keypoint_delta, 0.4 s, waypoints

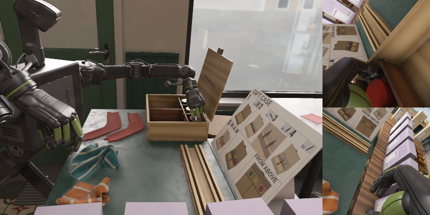R -213 297 469, 0 100 1, 100 0 -4, 28, tips 15 25 124, 24 69 125, 6 69 125, -10 40 66, -22 39 59. L 174 472 1005, 26 97 3, -8 -1 100, 49, tips 15 -13 124, 24 -77 126, 6 -77 125, -10 -43 56, -22 -41 51. Base. Camera 1347, 1 38 92, 100 -4 0

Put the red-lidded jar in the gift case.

R500500500504500500495500500t500500500i500500500m500500500r500500500l500500499 L500500500500500505501500496t500502500i500498500m500498500r500500500l500500500 B500500500
